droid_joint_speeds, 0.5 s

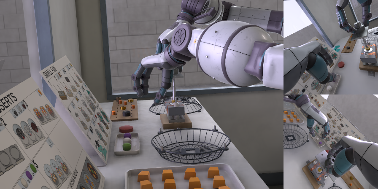R joints 139 52 -88 125 76 -69 47, 665 -79 204, 0 0 -100, 87 50 0, 26, tips 22 34 153, 34 80 155, 8 81 154. L joints 115 59 -76 120 66 -43 25, 744 97 147, 25 -24 -94, -69 64 -35, 40, tips 22 -28 153, 30 -88 154, 6 -88 154. Torso joints 280. Base. Camera 707 1263 386, 5 -98 -20, -100 -4 -5

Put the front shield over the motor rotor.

[-0.03, 0.00, -0.01, 0.01, -0.03, 0.01, 0.01, 0.91, 0.000, 0.000, 0.000, 0.000, 0.000, 0.000, 0.000, 0.000, 0.000, 0.00, 0.00, 0.00, 0.00, 0.00, 0.00, 0.00, 0.67, 0.000, 0.000, 0.000, 0.000, 0.000, 0.000, 0.000, 0.000, 0.000, 0.000, 0.000, 0.000, 0.000]
